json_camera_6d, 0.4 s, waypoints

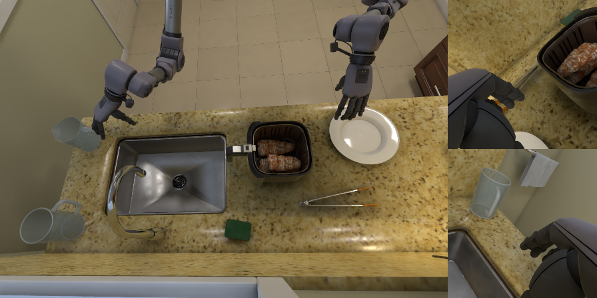R -396 -75 790, 4 52 86, -89 40 -20, 96, tips 15 -12 123, 26 105 124, 5 106 125, -16 106 122, -40 102 103. L 399 -162 733, 9 37 92, 12 -93 36, 96, tips 15 12 123, 26 -105 124, 5 -106 125, -16 -106 122, -40 -102 103. Base. Camera 1786, -9 -37 -92
{"right": {"position": [-0.396, -0.075, 0.790], "rotation": [0.446, 0.756, -0.479, -0.894, 0.401, -0.198], "gripper": 0.096, "thumb": [0.015, -0.012, 0.123], "index": [0.026, 0.105, 0.124], "middle": [0.005, 0.106, 0.125], "ring": [-0.016, 0.106, 0.122], "little": [-0.040, 0.102, 0.103]}, "left": {"position": [0.399, -0.162, 0.733], "rotation": [-0.989, -0.074, 0.130, 0.116, -0.927, 0.358], "gripper": 0.096, "thumb": [0.015, 0.012, 0.123], "index": [0.026, -0.105, 0.124], "middle": [0.005, -0.106, 0.125], "ring": [-0.016, -0.106, 0.122], "little": [-0.040, -0.102, 0.103]}, "base": [0.000, 0.000, 0.000]}

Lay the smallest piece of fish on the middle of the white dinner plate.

{"right": {"position": [-0.394, -0.075, 0.790], "rotation": [0.445, 0.757, -0.479, -0.894, 0.402, -0.197], "gripper": 0.096, "thumb": [0.015, -0.012, 0.123], "index": [0.026, 0.105, 0.124], "middle": [0.005, 0.106, 0.125], "ring": [-0.016, 0.106, 0.122], "little": [-0.040, 0.102, 0.103]}, "left": {"position": [0.400, -0.162, 0.732], "rotation": [-0.989, -0.074, 0.131, 0.116, -0.926, 0.359], "gripper": 0.096, "thumb": [0.015, 0.012, 0.123], "index": [0.026, -0.105, 0.124], "middle": [0.005, -0.106, 0.125], "ring": [-0.016, -0.106, 0.122], "little": [-0.040, -0.102, 0.103]}, "base": [-0.001, -0.034, -0.045]}
